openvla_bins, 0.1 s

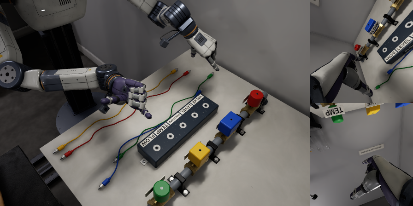R -70 14 606, -6 27 -96, 95 31 2, 72, tips 15 -12 123, 15 106 124, 6 44 75, -10 40 66, -22 39 60. L 196 -163 944, 29 37 88, -71 -54 46, 72, tips 15 12 123, 15 -106 124, 6 -44 75, -10 -40 66, -22 -39 60. Base. Camera 807, 0 -64 -76

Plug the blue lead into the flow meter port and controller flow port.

118 145 130 153 147 125 190 128 128 128 128 128 128 128 128 128 128 128 128 128 128 128 128 128 128 128 128 128 190 128 128 128 128 128 128 128 128 128 128 128 128 128 128 128 128 128 128
